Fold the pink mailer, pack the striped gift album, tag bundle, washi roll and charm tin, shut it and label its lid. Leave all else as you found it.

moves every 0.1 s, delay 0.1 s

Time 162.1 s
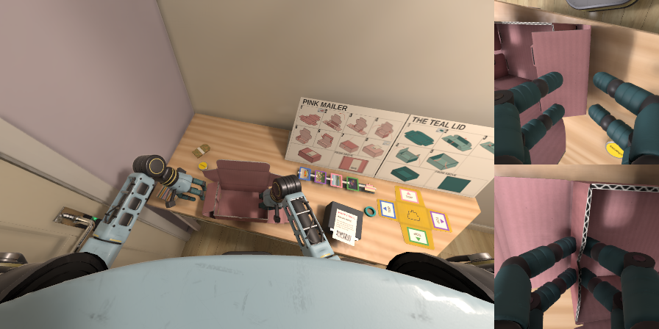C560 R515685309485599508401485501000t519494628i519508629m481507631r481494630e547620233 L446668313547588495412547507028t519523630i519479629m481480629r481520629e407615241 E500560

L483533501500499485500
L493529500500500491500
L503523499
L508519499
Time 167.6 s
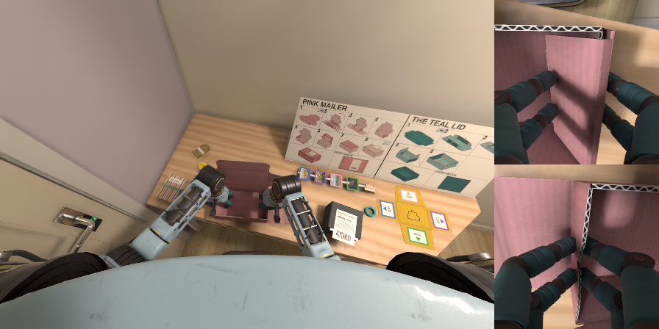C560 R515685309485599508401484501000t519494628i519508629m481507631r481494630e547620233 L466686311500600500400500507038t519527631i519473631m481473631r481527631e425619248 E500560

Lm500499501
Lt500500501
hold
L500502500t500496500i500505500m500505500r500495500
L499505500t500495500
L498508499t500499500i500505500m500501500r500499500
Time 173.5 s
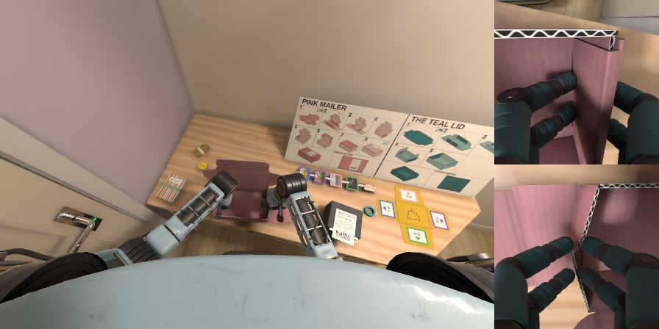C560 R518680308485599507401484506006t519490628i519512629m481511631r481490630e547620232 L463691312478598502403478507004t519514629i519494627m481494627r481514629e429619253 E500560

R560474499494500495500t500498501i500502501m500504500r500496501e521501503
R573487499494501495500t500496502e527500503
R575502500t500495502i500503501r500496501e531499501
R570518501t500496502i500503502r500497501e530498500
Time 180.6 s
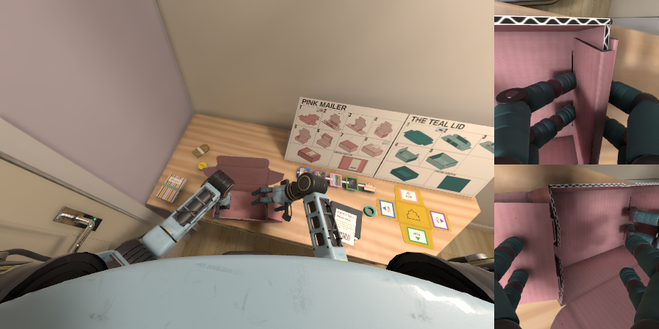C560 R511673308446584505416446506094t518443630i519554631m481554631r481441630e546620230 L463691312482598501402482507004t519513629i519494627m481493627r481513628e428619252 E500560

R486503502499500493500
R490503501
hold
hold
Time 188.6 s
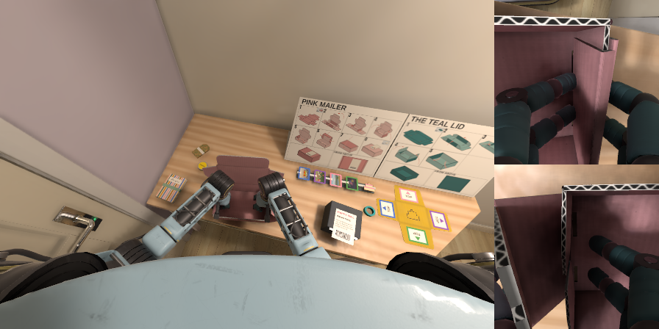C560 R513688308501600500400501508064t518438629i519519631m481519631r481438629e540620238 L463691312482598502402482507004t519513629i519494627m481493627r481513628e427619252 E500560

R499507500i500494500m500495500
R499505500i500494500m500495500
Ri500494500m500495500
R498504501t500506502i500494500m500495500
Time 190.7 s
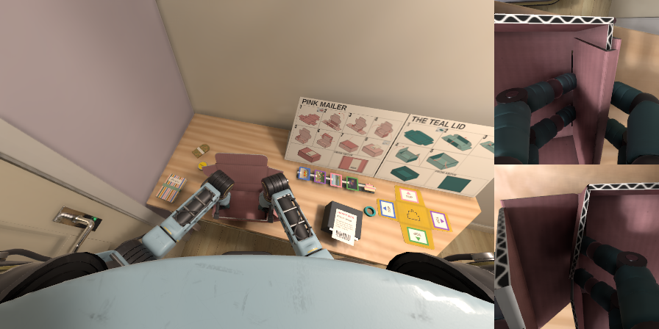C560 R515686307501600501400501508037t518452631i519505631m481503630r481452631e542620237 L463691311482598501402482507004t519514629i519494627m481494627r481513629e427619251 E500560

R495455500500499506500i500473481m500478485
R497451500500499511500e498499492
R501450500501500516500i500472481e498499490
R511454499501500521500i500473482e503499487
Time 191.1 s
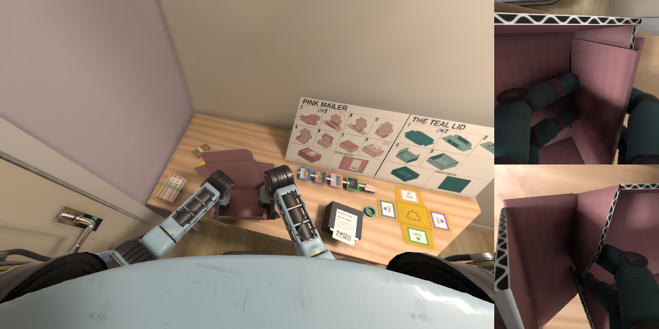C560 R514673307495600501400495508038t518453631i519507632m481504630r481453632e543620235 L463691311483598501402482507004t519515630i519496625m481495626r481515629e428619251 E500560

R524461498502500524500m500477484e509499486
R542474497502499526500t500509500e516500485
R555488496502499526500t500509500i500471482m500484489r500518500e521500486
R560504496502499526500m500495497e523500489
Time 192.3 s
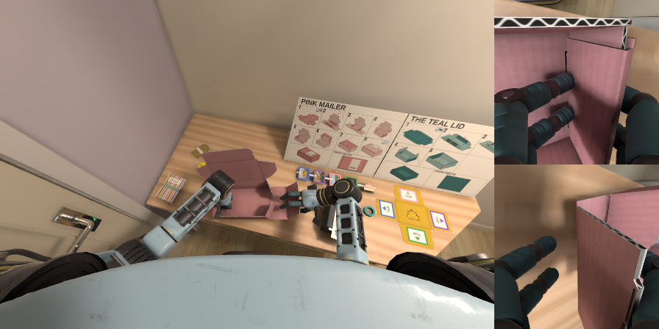C560 R533677305432573505427432505046t519473631i519535630m481530631r481473631e551620230 L464691311484599501402484507004t519512629i519492626m481492627r481512629e427619251 E500560

Ri500495500
Ri500495500 L498500500500500500500
Ri500495500
Ri500496501
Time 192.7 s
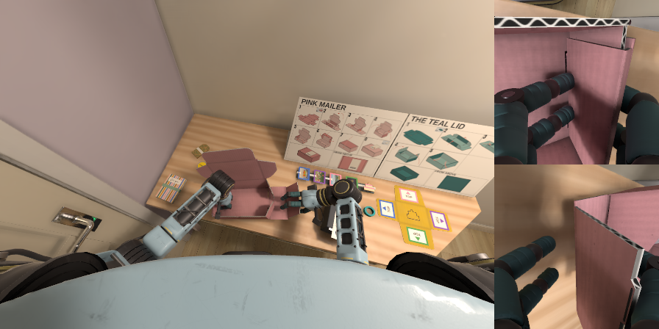C560 R533677305432573505427432506041t518473631i519530631m481527631r481473631e551620230 L464691311484599501402484507004t519512629i519492627m481492627r481512629e427619251 E500560

R499499500 Lt500490496m500515494r500485493
Li500515493m500516492
hold
R498505499500500505500 L496505499500500501500
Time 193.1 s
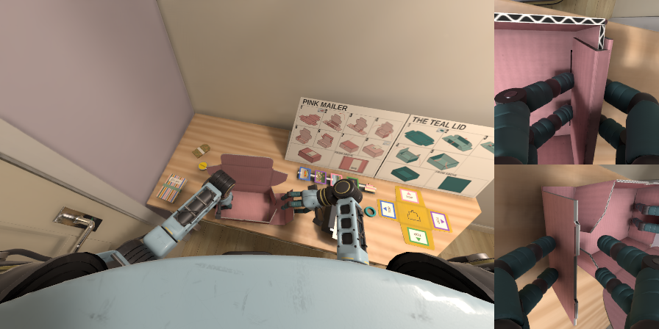C560 R534677305432573505427432506038t518473631i519527631m481527631r481473631e552620230 L465691311484599501402484507004t519512629i519492628m481491628r481511629e429619251 E500560

R496513498501500510500 L492509498500500502500
R495515498501500511500 L491511498
R496512499501500508500 L491510498
L491510498i500514494m500515494r500485493
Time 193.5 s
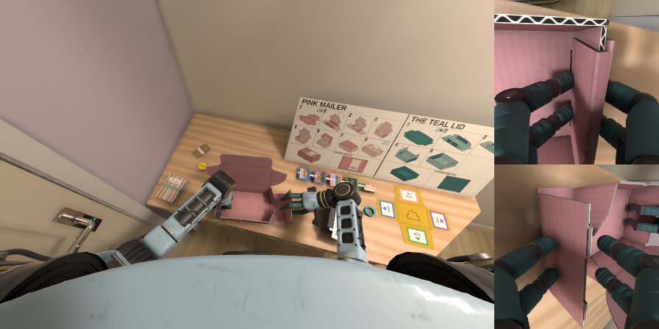C560 R533680305426567506433426505038t518473631i519527631m481527631r481473631e552620232 L464691311483599502402483507004t519512629i519492628m481491628r481511629e428619251 E500560

hold
hold
hold
R498500500
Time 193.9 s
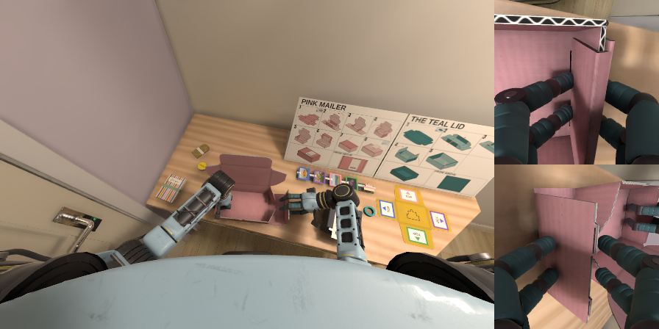C560 R532681305425565506435424505038t518473631i519527631m481527631r481473631e552620233 L464691311483599502402483507004t519511629i519492628m481491628r481510628e427619251 E500560

R499498500499501498500
R504491500499502493500 L493510498
R509482499498503486500 L495510498499501501500
R509470500498503480500 L496510497499502501500
R505463499498502476500 L497510497
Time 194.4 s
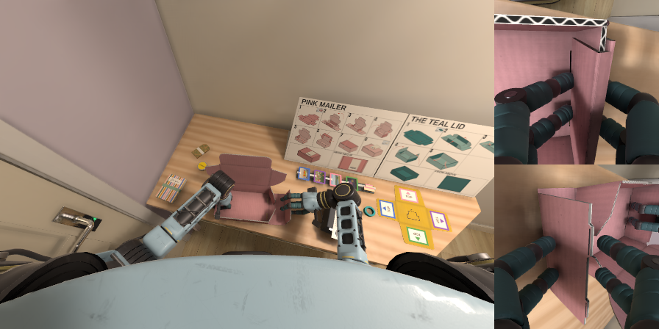C560 R534679305428570507431428506038t518473631i519527631m481527631r481473631e552620231 L464691311483599502402483508004t519511629i519492628m481491628r481511628e427619251 E500560

R495462501498501475500e494498489 L497510497
R484467502497500475500e490499496
R470481504497500475500
R460498505497500475500
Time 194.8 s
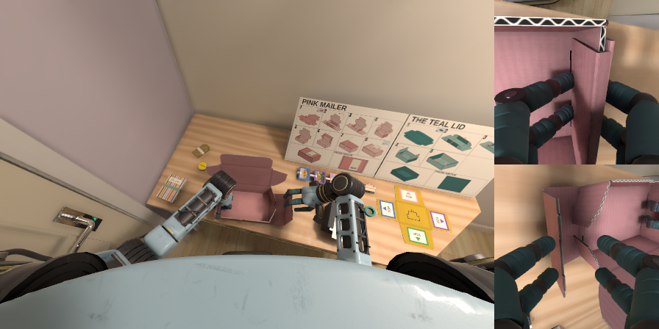C560 R535669305449586506415449509038t518473631i519527631m481527631r481473631e551620227 L465691311483598502402483509004t519512629i519492628m481492628r481511629e428619252 E500560

R457517506498500474500
R461533505498500474500
R471542504498500475500
R480545502498500477500
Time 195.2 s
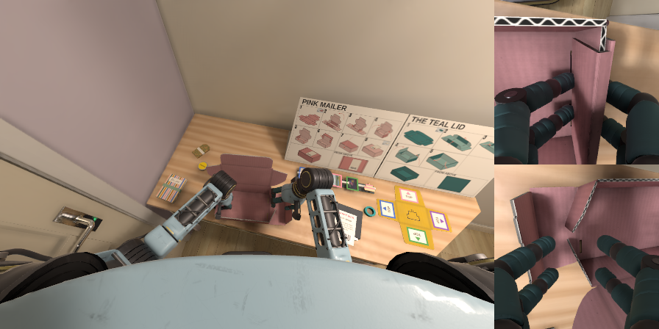C560 R524672306474597502404474510038t518473631i519527631m481527631r481473631e546620229 L465691311483598502402483509004t519512629i519492628m481492628r481512629e429619252 E500560

R488541502499500481500
R490533501499500486500
R484521502
R476511502
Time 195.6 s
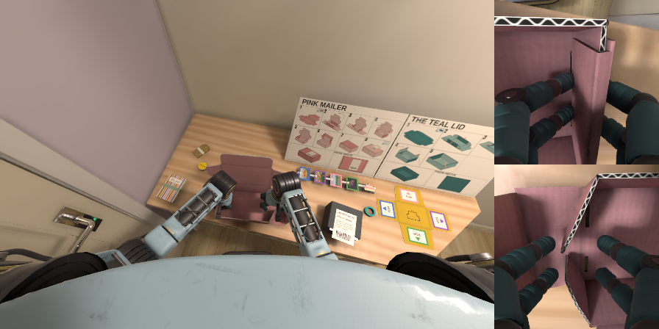C560 R519685307496600500401496511038t518473631i519527631m481527631r481473631e543620234 L465691311483598502402483509004t519512629i519492628m481492628r481512629e429619252 E500560

R470504503
R468501503e492499512
R476500503e496500510
R487500501500500501500
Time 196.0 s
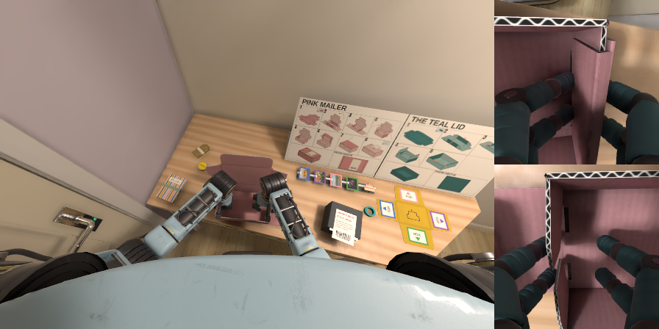C560 R512688308500600500401500511038t518472631i519527631m481527631r481473631e540620238 L465691311483598502402483509004t519512629i519492628m481492628r481512629e429619252 E500560

R502496500500500505500
R515489498501500511500
R522471496502500517500
R526455495503500521500
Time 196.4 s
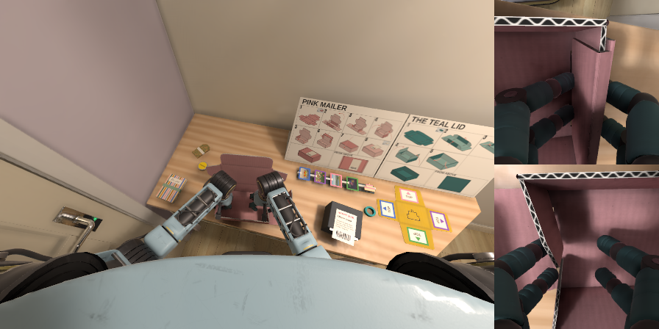C560 R510686308496600500401496511038t518472631i519527631m481527631r481473631e541620238 L465691311483598502402483509004t519512629i519492628m481492628r481512629e429619252 E500560

R533447494503500524500
R541449493503499525500
R553463491503499526500e527497477
R563479490503499526500e528496481
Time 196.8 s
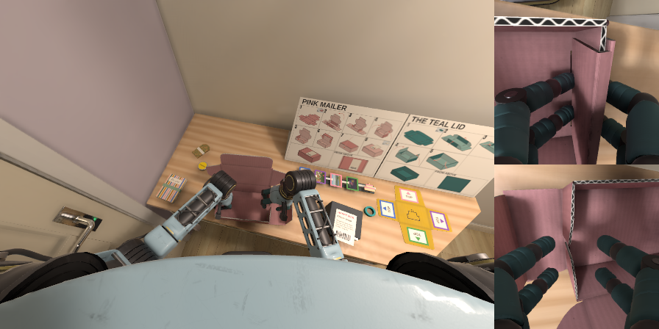C560 R519672306472596503405472511038t518472631i519527631m481527631r481473631e549620230 L465691311483598502402483509004t519512629i519492628m481492628r481512629e429619252 E500560

R567494490503500526500e528496486
R565505490503500525500e527497494
R552517493503500524500
R537528496503500523500
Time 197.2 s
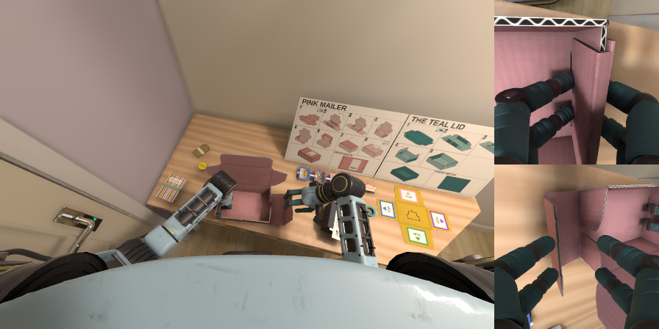C560 R538668303447584505416446509038t518472631i519527631m481527631r481473631e557619225 L465691311483598502402483509004t519512629i519492628m481492628r481512629e428619252 E500560

R520538498503501521500
R506543500502501517500
R493541501501501512500
R484536502501500507500
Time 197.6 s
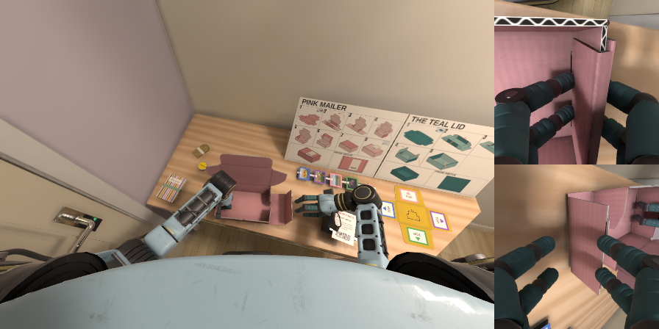C560 R547678302428569508432427507038t518472631i519527631m481527631r481473631e562619228 L465691311483598502402482509004t519512629i519492628m481492628r481512629e428619252 E500560

R477526502
R473517502
R473509503
R475504503
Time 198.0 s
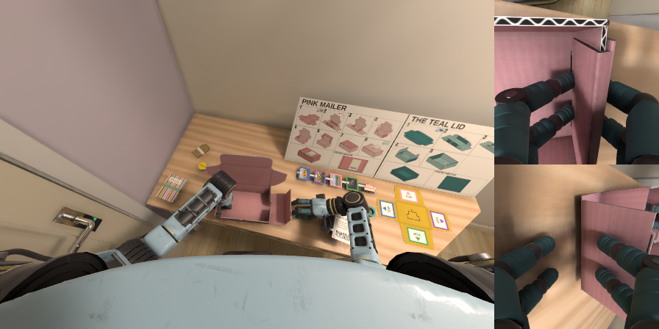C560 R541687302423564508437423507038t518472631i519527631m481527631r481473631e560620233 L465691311483598502402482509004t519512629i519492628m481492628r481512629e428619252 E500560

R482502502i500501500
Ri500501500
hold
Ri500502500
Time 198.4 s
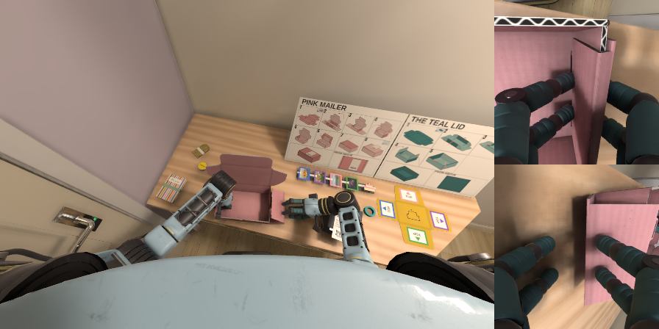C560 R535688303423564508437423506037t518472631i519526631m481527631r481473631e558620233 L465691311482598502402482509004t519512629i519492628m481492628r481512629e428619252 E500560

hold
hold
R497500500
R494495501
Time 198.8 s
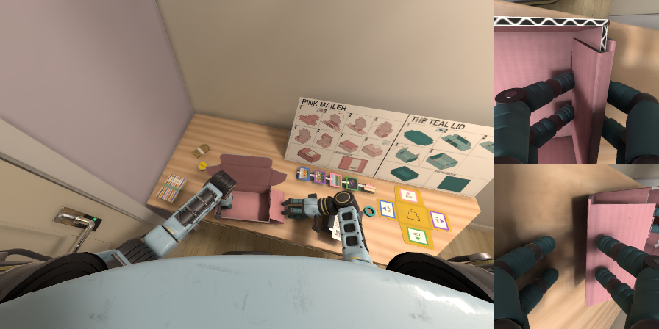C560 R535688303423564508437423507038t518472631i519527631m481527631r481473631e557620233 L465691311482598502402482509004t519512629i519492627m481492628r481512629e428619252 E500560

R491489501
R486484501e489500493
R483482502i500502501
R481482502500501498500
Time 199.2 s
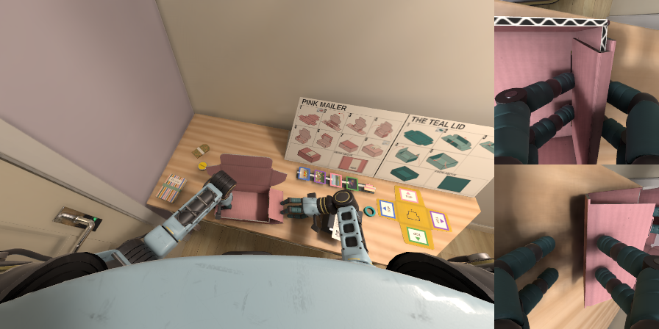C560 R533686303423564508436423507038t518472631i519527631m481527631r481473631e556620232 L465691311483598502402482509004t519512629i519492628m481492628r481512629e428619252 E500560

R479482502499501496500
R479484503499500493500
R478486503499500492500
R477488503499500490500i500499500
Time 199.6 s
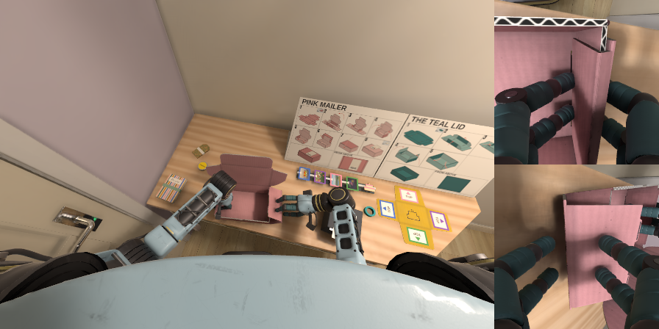C560 R528680304426567508434425507040t518472631i519528631m481527631r481473631e552620229 L465691311483598502402482509004t519512629i519492628m481492628r481512629e428619252 E500560

R477490503499500489500
R476493503499500487500
R477496502499500485500t500501500
R478498502498500484500
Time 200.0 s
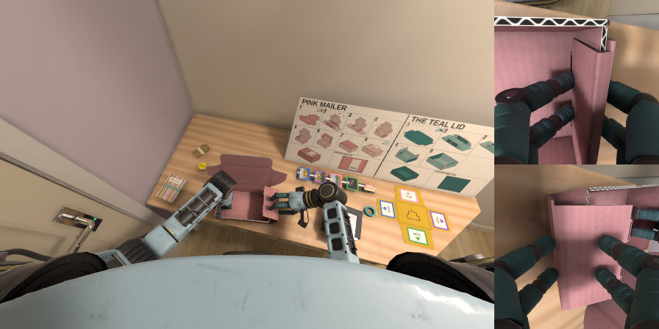C560 R521677305434575507426434508039t518472631i519528631m481527631r481473631e549620227 L465691311483598502402482509004t519512629i519492628m481492628r481512629e428619252 E500560

R480500502498500482500
R484502502497500480500
R487504502498500477500e487500505
R490505502497500475500
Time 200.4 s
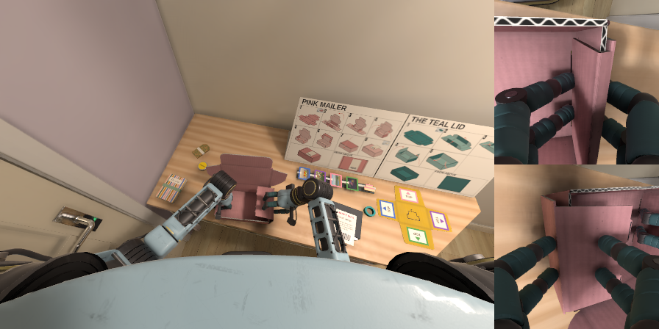C560 R516677305449586505415449509038t518473631i519528631m481527631r481473631e546619227 L465691311483598502402482509004t519512629i519492628m481492628r481512629e428619252 E500560

R492505502498500475500
R493506501497500474500t501500500i500499499
R495507501498500475500
R495510501498500477500
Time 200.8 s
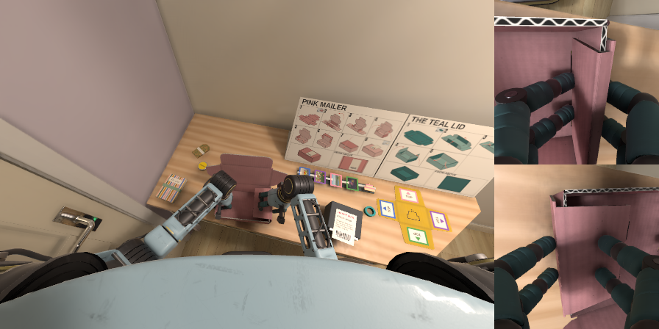C560 R514679305473596503404473510038t519473631i519528631m481527631r481473631e543619229 L465691311483598502402482509004t519512629i519492628m481492628r481512629e429619252 E500560

R496513501498500480500i500499500
R497517501499500485500t499500500
R498520501499500491500m500501501
R499516500i500500501
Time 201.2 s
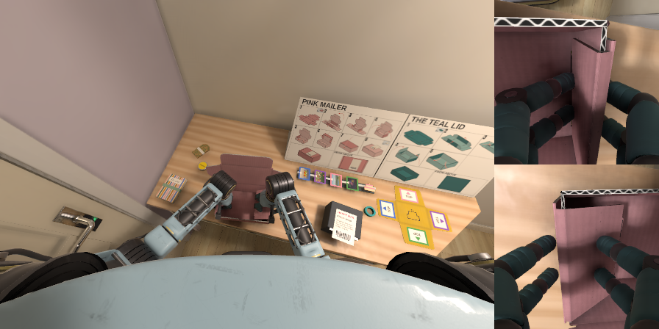C560 R514682305496600501401495511037t519473631i519526630m481526630r481473631e540619233 L465691311483598502402483509004t519512629i519492628m481492628r481512629e429619252 E500560

R500511500499500498500i500502501
Rm500504501
Ri500505502m500504501
Ri500506502
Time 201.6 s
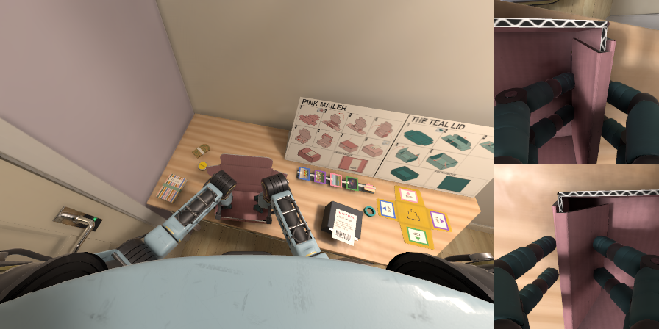C560 R514685306499600500401499511033t518473631i519523630m481526631r481473631e540620235 L465691311483598502402483509004t519512629i519492628m481492628r481512629e429619252 E500560

R499503500i500507502m500501500
Rt500505500i500504502m500494500r500505500
R498505500i500503501
R498507500t500505500r500505500
R498510500t500505500m500499499r500505500
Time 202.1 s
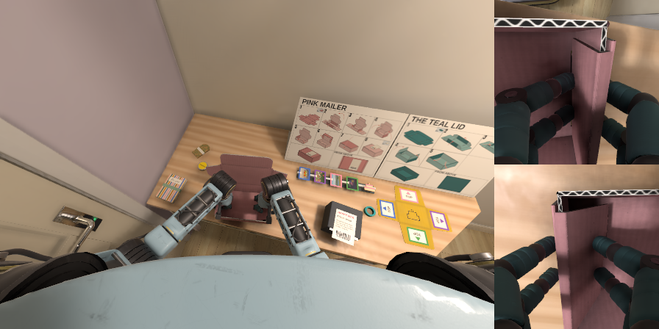C560 R514685306500600500401500511029t518477631i519522630m481525632r481476631e540620235 L465691311483598502402483509004t519512629i519492628m481492628r481512629e429619252 E500560

R499512500t500499500r500505500
R501513500t500502499i500499501m500495499r500504499
R502514500t500508497i500490498m500485496r500512496
R503512499t500515495i500482495m500477492r500521492
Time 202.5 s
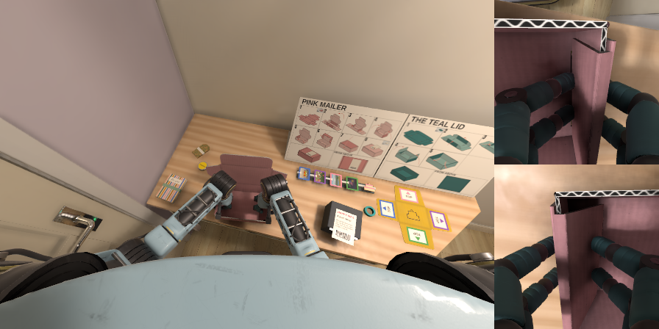C560 R513687306500600500401500511026t518478631i519520629m481522630r481479631e540620236 L465691312483598502402482509004t519512629i519492628m481492628r481512629e429619252 E500560

R504510499500500500500t500516494i500482493m500478491r500523490
R503507499i500486495m500484493r500520492
R503505499t500511496i500486494m500483492
R503504499m500482492
